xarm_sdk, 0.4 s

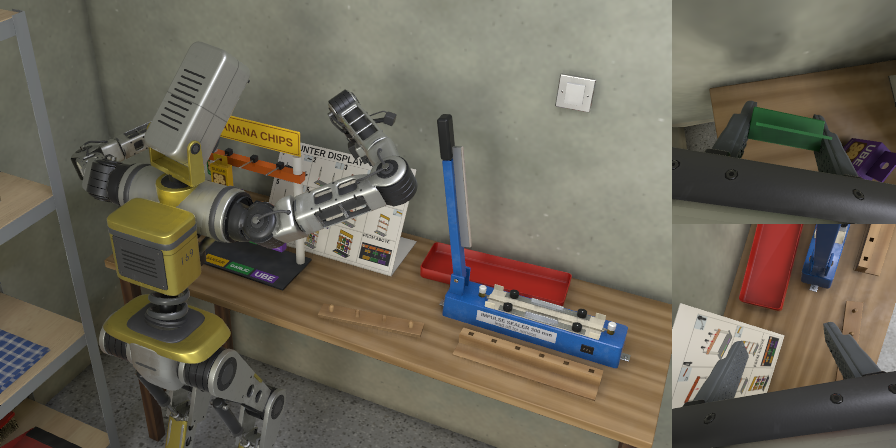R 406 -352 351, 24 -44 -87, -88 -48 0, 79. L 592 301 131, 51 -21 -84, -38 -93 0, 55. Base. Camera -1168 -1003 1294, 75 38 -54, 45 -89 0
right.set_servo_cartesian([405.8, -351.9, 350.7, -180.0, -30.0, -61.5])
right.set_gripper_position(610)
left.set_servo_cartesian([592.0, 300.9, 131.4, 179.9, -33.2, -22.3])
left.set_gripper_position(426)
base.move(0.0, 0.0, 0.0)

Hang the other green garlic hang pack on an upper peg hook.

right.set_servo_cartesian([405.7, -351.6, 351.0, -179.9, -30.1, -61.5])
left.set_servo_cartesian([517.8, 278.9, 213.6, 179.1, -33.0, -18.2])
left.set_gripper_position(407)
